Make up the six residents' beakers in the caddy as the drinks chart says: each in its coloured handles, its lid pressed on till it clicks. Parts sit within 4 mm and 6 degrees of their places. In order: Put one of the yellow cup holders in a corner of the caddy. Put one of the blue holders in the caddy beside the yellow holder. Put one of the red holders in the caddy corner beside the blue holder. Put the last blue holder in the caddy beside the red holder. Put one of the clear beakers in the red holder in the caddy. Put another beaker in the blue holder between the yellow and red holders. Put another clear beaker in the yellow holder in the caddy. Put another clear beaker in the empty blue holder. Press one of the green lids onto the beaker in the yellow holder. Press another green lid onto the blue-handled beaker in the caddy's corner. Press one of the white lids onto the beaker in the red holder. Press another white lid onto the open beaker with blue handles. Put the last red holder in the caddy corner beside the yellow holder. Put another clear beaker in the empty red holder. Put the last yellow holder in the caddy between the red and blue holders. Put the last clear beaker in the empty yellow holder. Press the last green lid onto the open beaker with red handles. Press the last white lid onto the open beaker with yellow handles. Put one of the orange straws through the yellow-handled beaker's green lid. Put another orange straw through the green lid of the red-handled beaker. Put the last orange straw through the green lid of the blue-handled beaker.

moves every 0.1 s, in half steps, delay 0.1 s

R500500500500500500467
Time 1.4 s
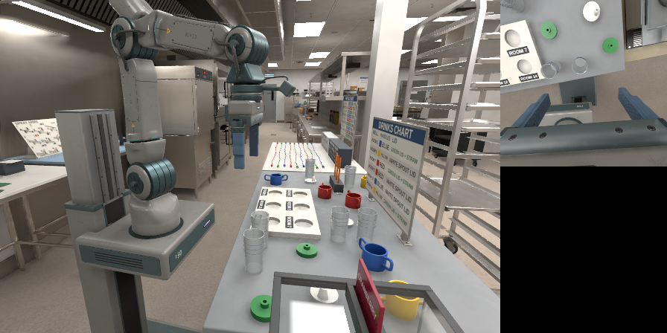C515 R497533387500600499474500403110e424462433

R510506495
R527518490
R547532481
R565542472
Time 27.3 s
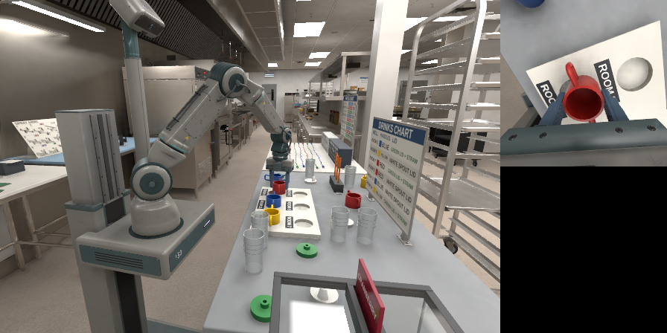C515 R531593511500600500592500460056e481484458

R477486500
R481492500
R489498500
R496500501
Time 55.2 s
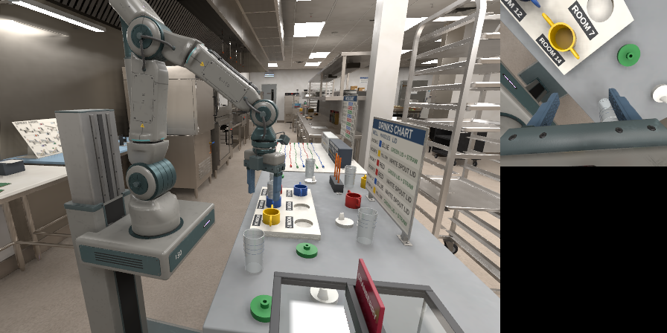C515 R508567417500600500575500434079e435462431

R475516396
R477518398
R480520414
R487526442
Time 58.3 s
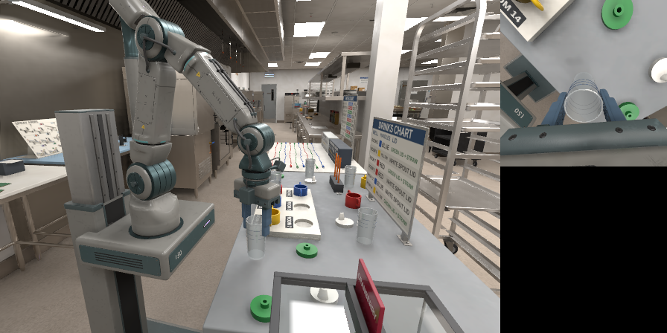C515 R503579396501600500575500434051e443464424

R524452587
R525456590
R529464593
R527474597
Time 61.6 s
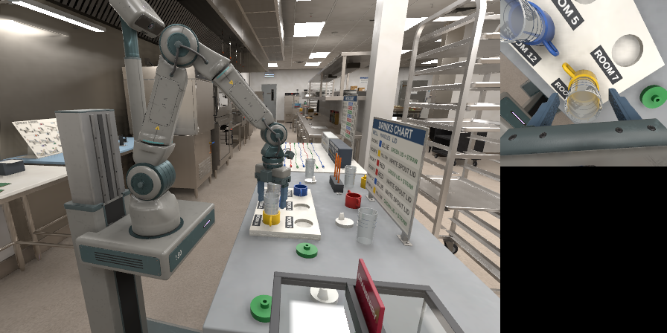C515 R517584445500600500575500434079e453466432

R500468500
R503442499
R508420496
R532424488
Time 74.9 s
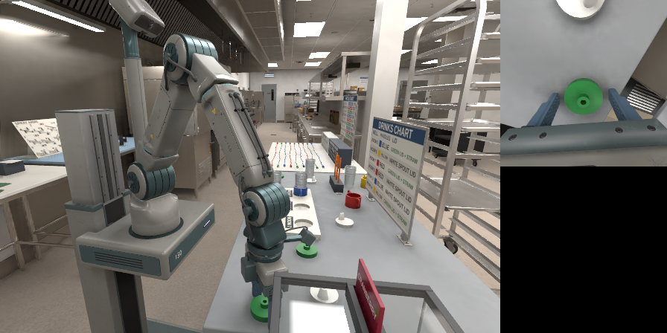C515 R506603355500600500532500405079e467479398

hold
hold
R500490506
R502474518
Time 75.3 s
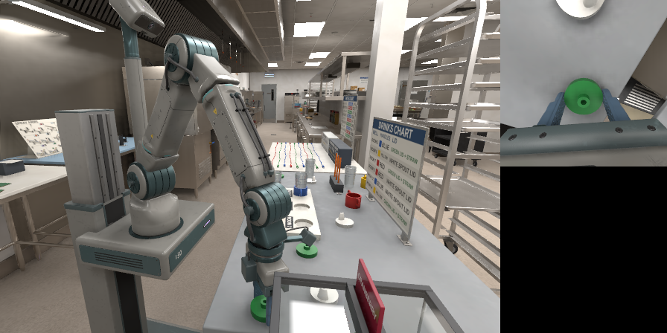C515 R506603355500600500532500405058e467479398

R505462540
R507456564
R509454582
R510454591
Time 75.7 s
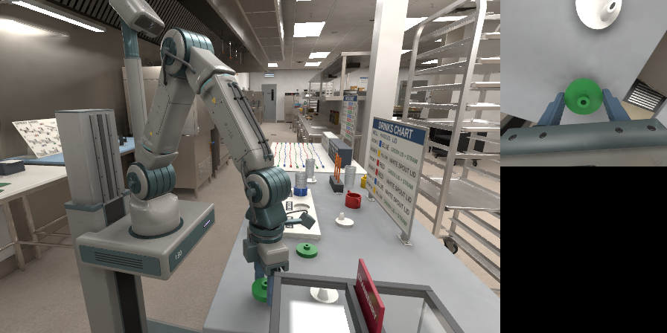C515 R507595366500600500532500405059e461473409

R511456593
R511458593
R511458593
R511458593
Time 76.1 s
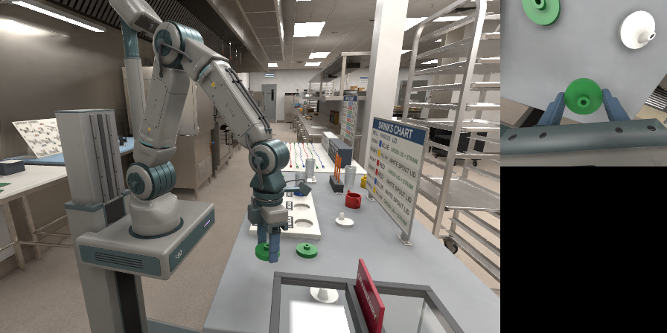C515 R509587384500600499532500405058e455468418

R511460595
R513462596
R513466596
R512470598
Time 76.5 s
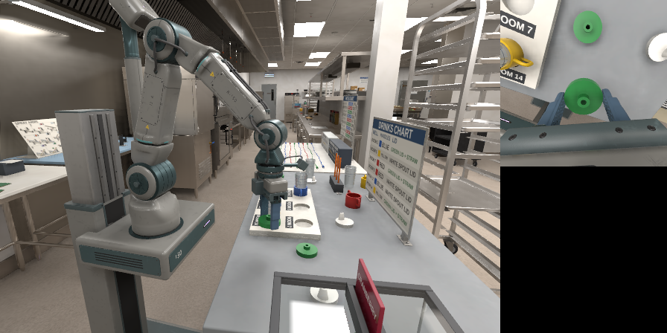C515 R512577407500600499532499405058e445464428

R511472600
R511472600
R512476598
R513478596
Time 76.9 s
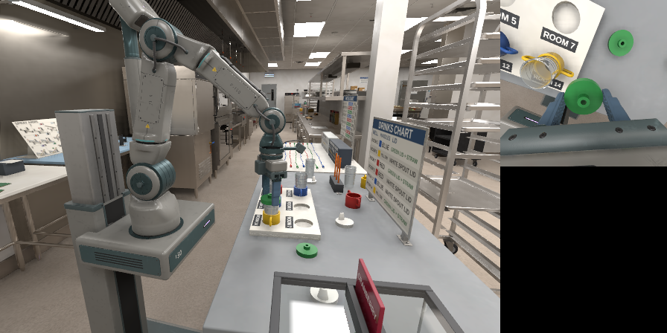C515 R514571426500600499532500405058e442463431

R510492580
R506512555
R503520529
R501512509
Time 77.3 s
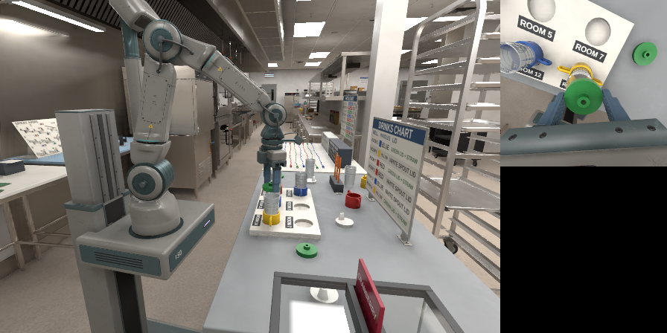C515 R516570444500600500532500405058e444464434

hold
R500500500
hold
hold
hold
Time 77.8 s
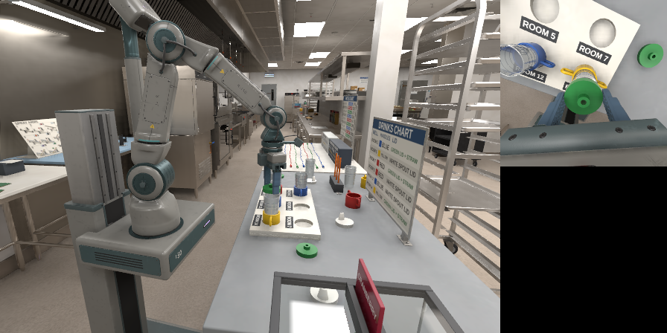C515 R516572445500600500532500405058e445464434

R501508498
R501516496
R501520496
R500520500
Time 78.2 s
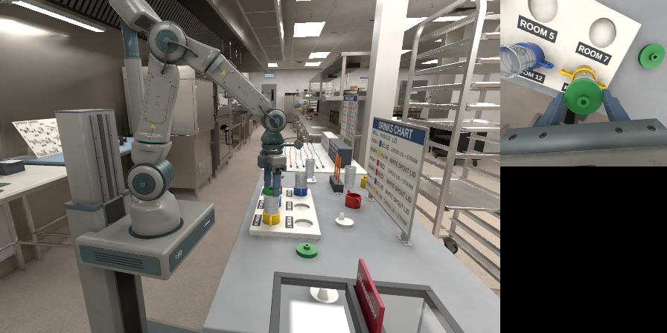C515 R517574444500600500532500405058e447464434

R500514500
R500506500
hold
hold
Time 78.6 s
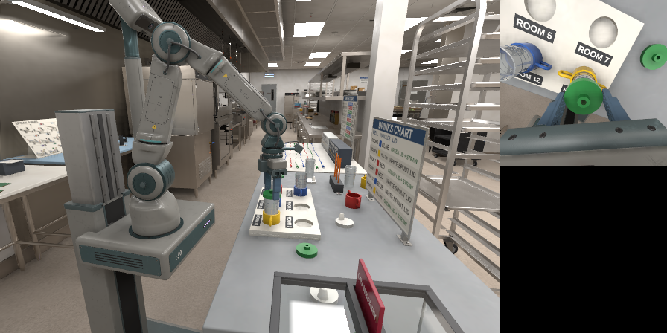C515 R517576444500600500532500405058e448465434

R500508500
R500516500
R500518500
R500520500
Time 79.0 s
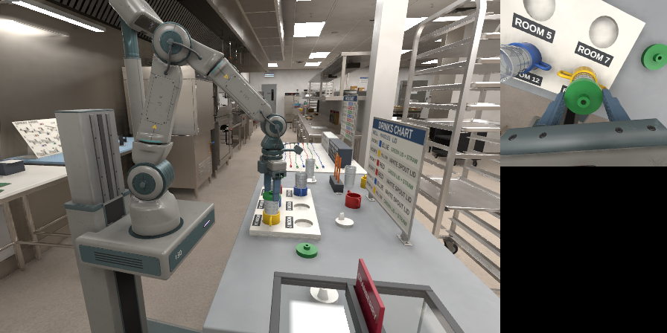C515 R517577445500600500532500405058e449465434

R500520500
hold
R500510500
R500504500
R498502499
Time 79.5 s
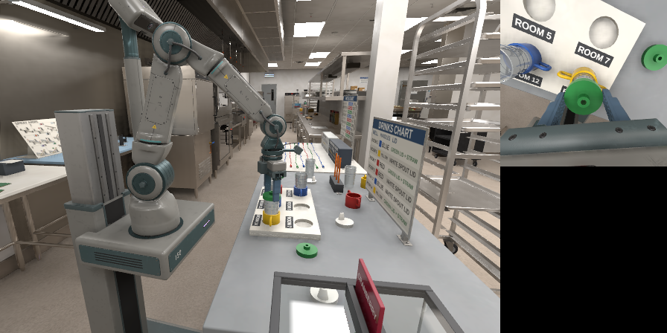C515 R517578445500600500532500405058e449465434

hold
hold
hold
R500502500500500500524
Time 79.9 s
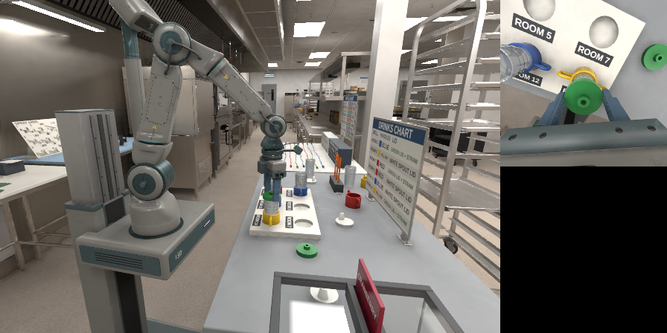C515 R517578445500600500532500405058e448465434

hold
R500502500
hold
R501490498
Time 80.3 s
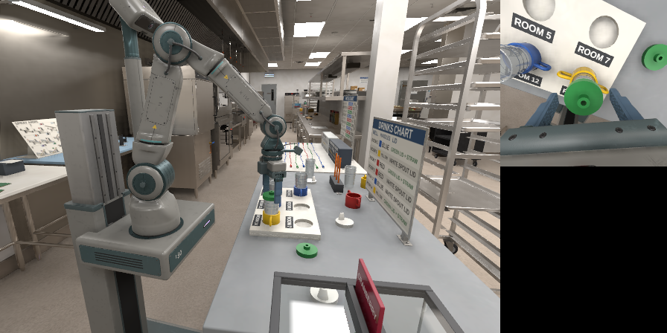C515 R517578445500600500532500405082e449465434

R503470497
R510452484
R522442463
R534454440
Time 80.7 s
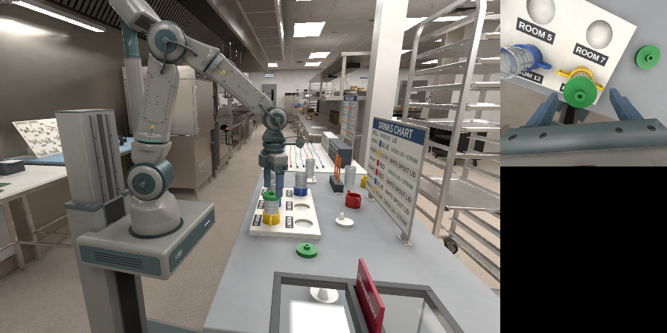C515 R518571442500600500532500405082e446464434

R544480424
R546514419
R544544424
R539564431
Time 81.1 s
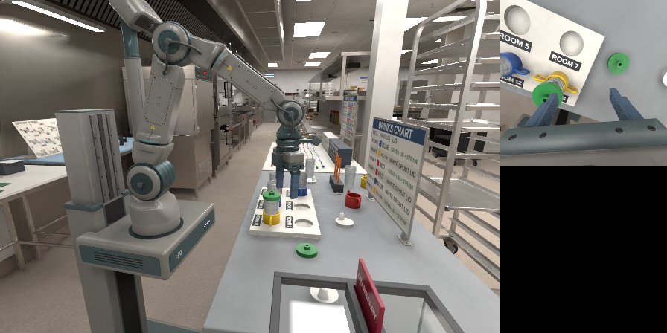C515 R527569426500600500532500405082e450465431

R536570434500500500500
R535570438
R533572442
R527564454
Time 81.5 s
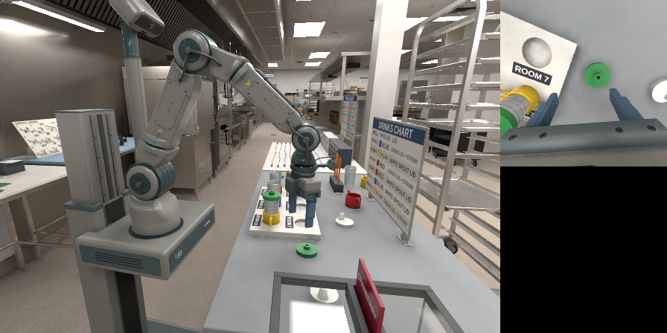C515 R536586411499600500532501405082e469473423

R515552469
R508534484
hold
R500502500
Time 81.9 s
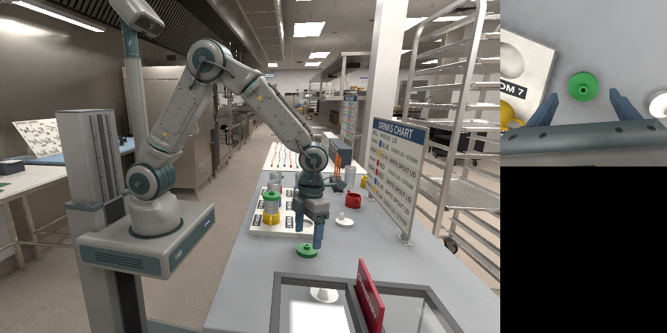C515 R539594406500600500532500405082e475477420

hold
R500500500
R500506500500500500495
R499516502
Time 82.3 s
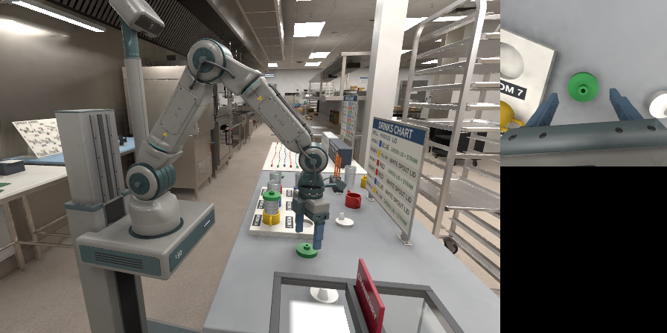C515 R539594406500600500532500405082e475477420

R499526502
R500534500
R500532500
R500526500
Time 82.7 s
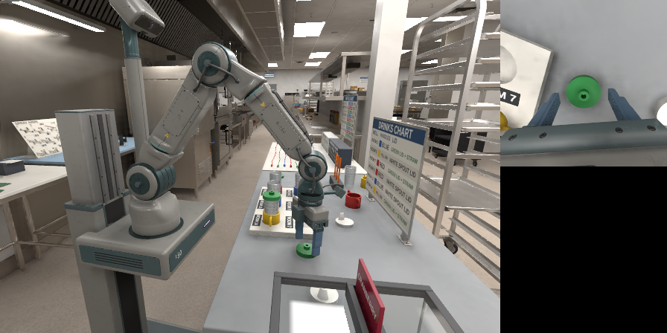C515 R539601407500600500532500405077e479480419

R498518499
R500510500
R500504500
hold
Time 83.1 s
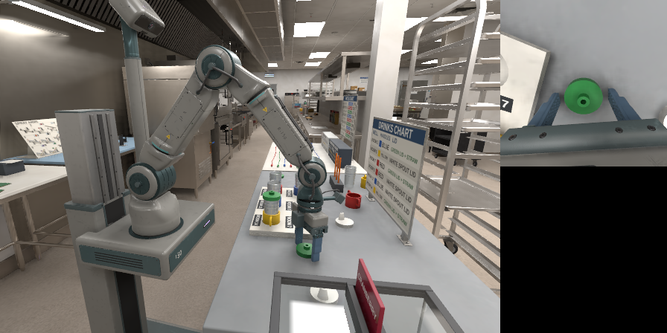C515 R539603407500600500532500405077e480481419

hold
R498500499500500500470
hold
hold
hold
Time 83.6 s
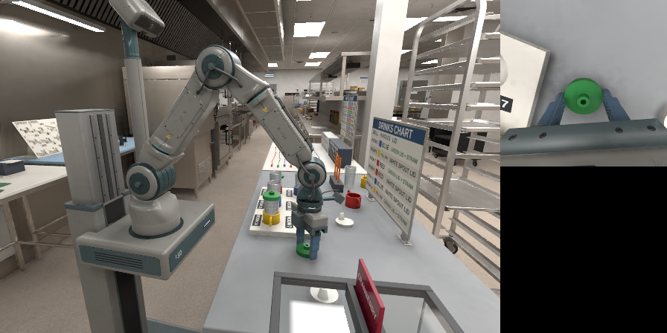C515 R539603406500600500532500405058e480481419

R501490504
R502472513
R506452532
R509438552
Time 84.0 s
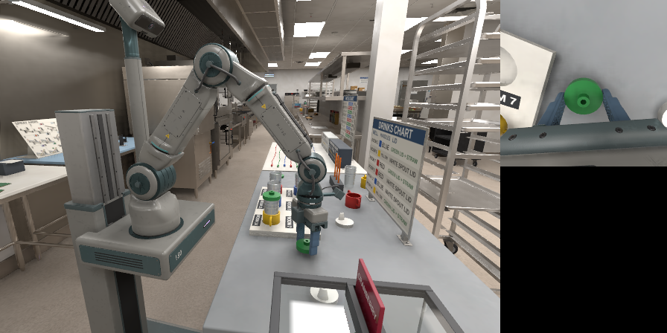C515 R539598410500600500532500405058e477478421

R511440572
R514450586
R516460593
R516468599
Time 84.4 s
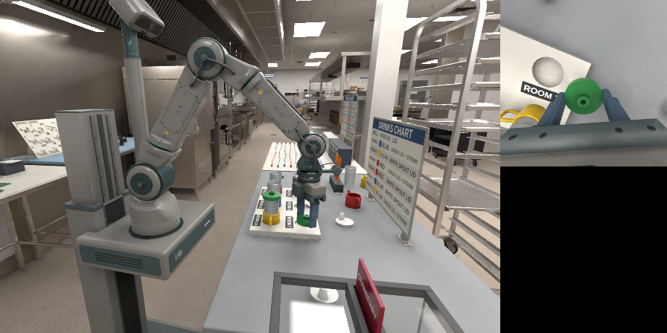C515 R541587425500600500532500405058e473475427

R515474601
R515476601
R516476599
R516476599
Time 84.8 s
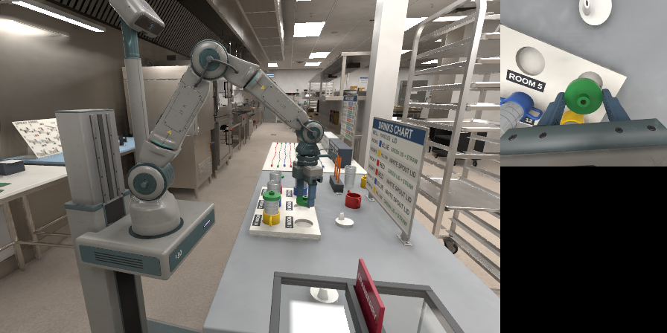C515 R545581447500600500532500405058e472475435

R517476602
R517476602500500500500
R516476599
R516476599
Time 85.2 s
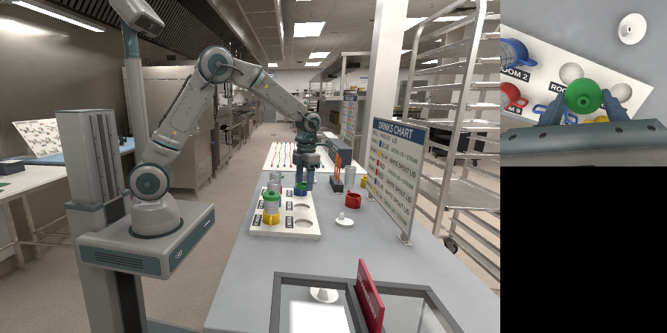C515 R549575472500600500532500405058e475477445

R515476601
R515476601
R516478599
R515482596
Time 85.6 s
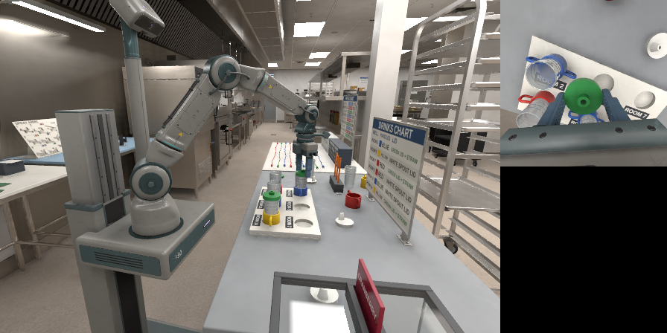C515 R551570491500600500532500405058e478481452

R512494581
R508512554
R505520527
R503512510
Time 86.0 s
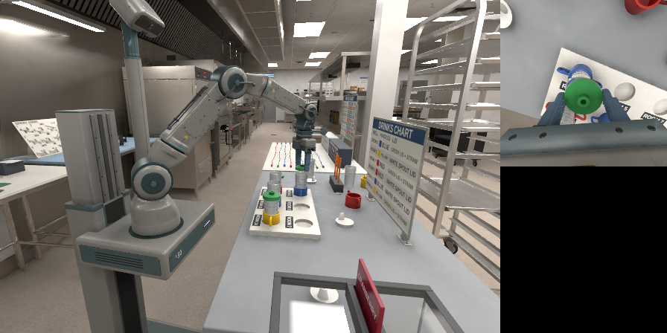C515 R554571507500600500532500405058e483488461

hold
hold
hold
R497504501
R494510504
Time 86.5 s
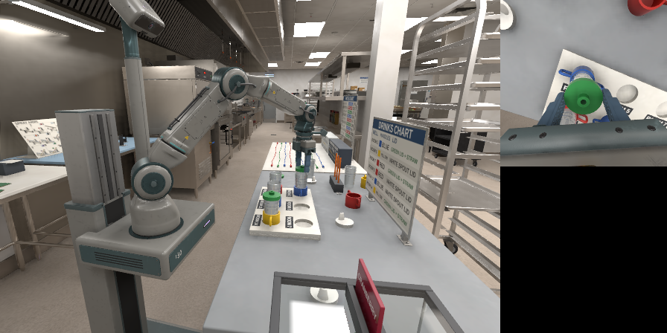C515 R554572507500600500532500405058e483488461

R495512502
R497512501
R500512500
R500512500
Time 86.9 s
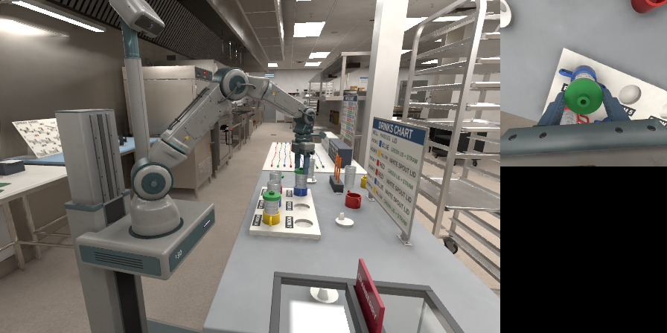C515 R553574508500600500532500405058e483488462

hold
hold
hold
R500512500
R500520500
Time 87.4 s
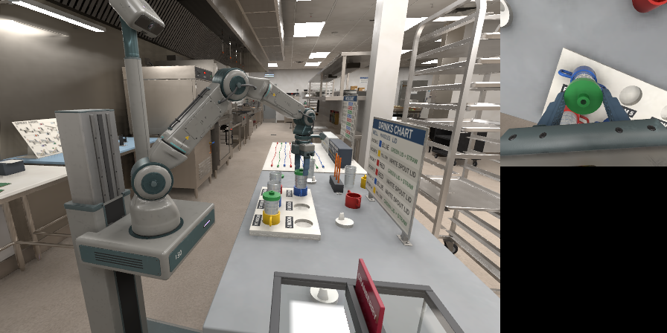C515 R553575508500600500532500405058e484489462

R500522500
R499518497
R499520497
hold
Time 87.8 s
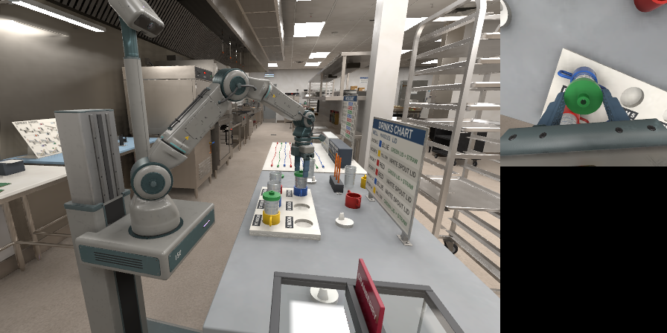C515 R553577507501600501532500405058e484489462

R500512500
R500506500
R500504500
hold
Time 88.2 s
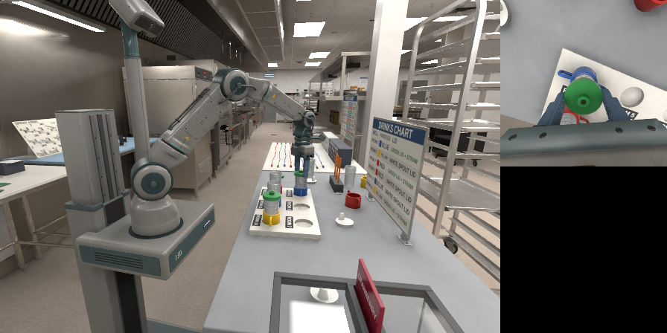C515 R553577508500600500532500405058e484489462

hold
R500510500
R500516500
R501522498
R501528498
hold
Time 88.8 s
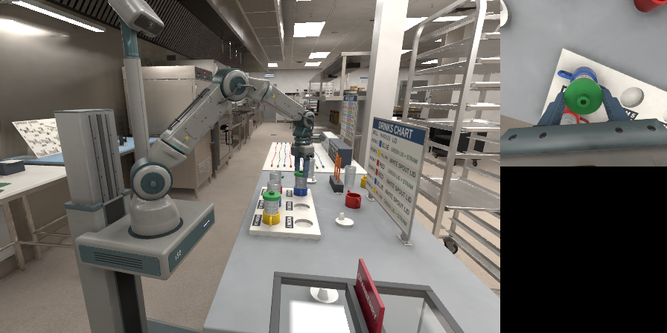C515 R553577507501600501532500405058e484489462

hold
R498512499
R498502499
R500500500
